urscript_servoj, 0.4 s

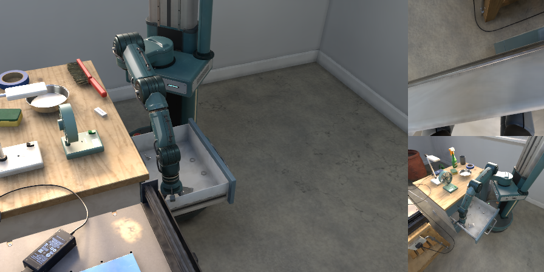R joints 22 -68 94 48 0 28 106, 502 265 4, 13 13 -98, 50 -86 -5, 5, tips 0 -12 108, 10 13 110, -10 1 106. Torso joints 486. Camera 1531 712 1227, -74 -25 -62, -35 93 5
servoj([0.3907, -1.1857, 1.6347, 0.8295, -0.0060, 0.4837, 1.8501])
rq_move(243)
set_thumb([0.000, -0.012, 0.108])
set_index([0.010, 0.013, 0.110])
set_middle([-0.010, 0.001, 0.106])
set_torso([0.486])

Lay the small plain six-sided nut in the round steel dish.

servoj([0.4803, -1.2858, 1.5225, 0.9257, -0.0093, 0.5002, 1.8632])
rq_move(255)
set_thumb([0.000, -0.010, 0.107])
set_index([0.010, 0.006, 0.107])
set_middle([-0.010, 0.003, 0.108])
